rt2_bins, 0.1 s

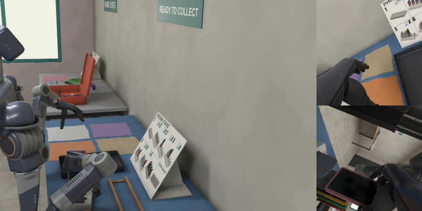R 298 -16 198, 33 88 -34, -94 35 1, 45, tips 15 7 124, 16 88 125, 6 45 63, -10 43 56, -22 42 50. L 399 450 202, 17 3 -98, -97 -17 -17, 96, tips 15 12 123, 21 -106 124, 4 -106 125, -13 -107 122, -28 -104 102. Base. Camera -23 -1289 820, 45 85 -28, 89 -46 4

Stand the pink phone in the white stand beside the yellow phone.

0 128 128 121 128 128 128 176 128 128 128 128 128 128 128 128 128 128 128 128 128 128 128 128 128 128 128 128 128 0 128 128 128 128 128 128 128 128 128 128 128 128 128 128 128 128 128 128
